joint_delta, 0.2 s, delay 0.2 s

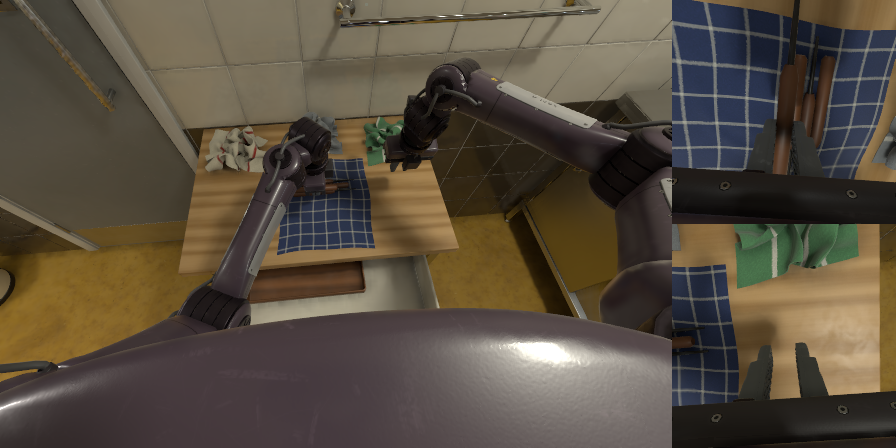R joints 69 43 -78 84 -72 -24 125, 579 -226 216, 26 0 -97, 0 -100 0, 22. L joints 24 -8 -24 78 -17 -95 132, 555 -2 188, 17 0 -99, 99 -1 17, 15. Torso joints 770. Base. Camera 121 -9 787, 47 -5 -88, -11 -99 0

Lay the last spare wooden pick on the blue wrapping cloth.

R500500500501499500501500 L569473459368536575515486 B500500500
